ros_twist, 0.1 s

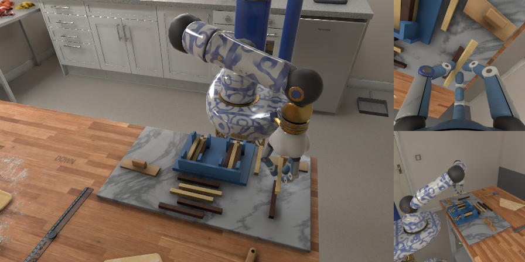R 481 185 84, 0 0 -100, 2 100 0, 15, tips 0 -17 147, 12 8 146, -13 8 146. Base. Camera 1013 133 625, -74 -24 -63, -29 96 -3

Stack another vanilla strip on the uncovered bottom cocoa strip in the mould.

twist: {linear: {x: -0.064, y: -0.219, z: 0.008}, angular: {x: -0.04, y: 0.05, z: -0.01}}
gripper: {position: 0.012}
thumb: {thumb_x: 0.000, thumb_y: 0.000, thumb_z: 0.000}
index: {index_x: 0.000, index_y: 0.000, index_z: 0.000}
middle: {middle_x: 0.000, middle_y: 0.000, middle_z: 0.000}
cmd_vel: {linear: {x: 0.000, y: 0.000}, angular: {z: 0.00}}
